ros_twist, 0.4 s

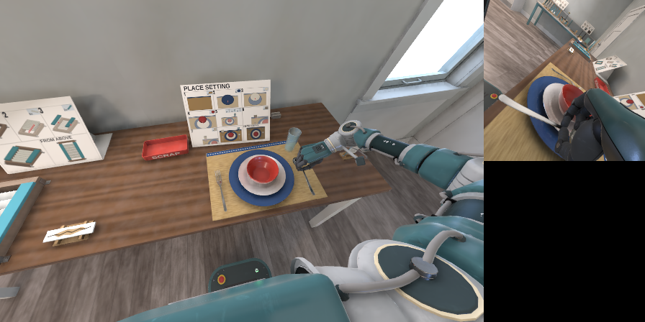R 422 -333 94, 0 24 -97, -2 97 24, 0, tips 18 37 106, 20 51 108, 7 44 66, -10 42 59, -22 41 53. Base. Camera 122 -20 665, 57 -12 -82, -21 -98 0

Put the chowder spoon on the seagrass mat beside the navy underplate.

twist: {linear: {x: 0.000, y: 0.002, z: 0.001}, angular: {x: 0.00, y: 0.00, z: 0.00}}
gripper: {position: 0.000}
thumb: {thumb_x: 0.000, thumb_y: 0.000, thumb_z: 0.000}
index: {index_x: 0.000, index_y: 0.000, index_z: 0.000}
middle: {middle_x: 0.000, middle_y: 0.000, middle_z: 0.000}
ring: {ring_x: 0.000, ring_y: 0.000, ring_z: 0.000}
little: {little_x: 0.000, little_y: 0.000, little_z: 0.000}
cmd_vel: {linear: {x: 0.058, y: -0.040}, angular: {z: 0.002}}
